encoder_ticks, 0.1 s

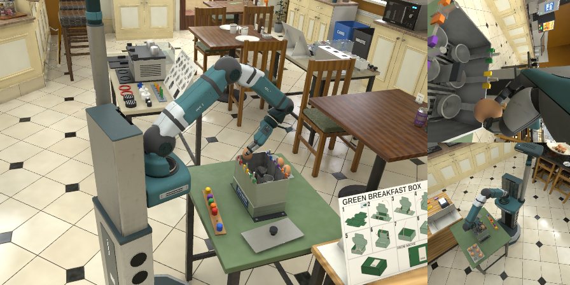R joints 3 44 85 99 133, 472 -9 219, -29 46 -84, -84 -54 0, 19, tips 15 23 125, 15 69 125, 6 45 63. Torso joints 677. Base. Camera -440 -996 1033, 51 69 -51, 82 -57 5
2086,2554,3012,3171,3557,19,15,23,125,15,69,125,6,45,63,677,0,0,2048

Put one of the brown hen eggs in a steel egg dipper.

2086,2588,3010,3139,3556,4,16,35,122,17,58,123,7,44,64,677,0,0,2048
